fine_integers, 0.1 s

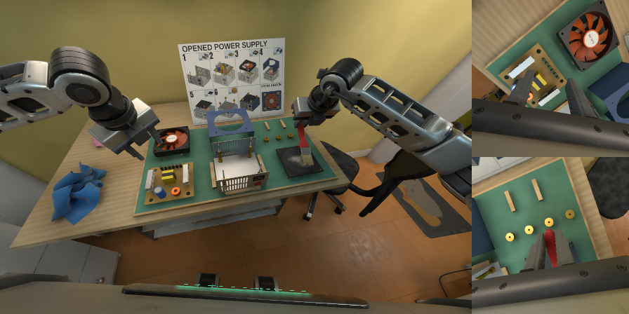R 546 -196 114, 42 2 -91, 9 -100 2, 16. L 383 246 150, 23 6 -97, 80 -58 16, 51. Base. Head 3 51. Camera 116 4 458, 62 3 -78, 5 -100 0
54561,-19627,11370,30619,1499,6688,1648,38311,24576,15046,27213,14119,3647,5100,0,0,0,460,8952

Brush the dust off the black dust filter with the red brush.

54427,-17515,12696,30185,479,8684,2,38312,24569,15045,30463,7164,3831,5100,2,0,0,450,8947
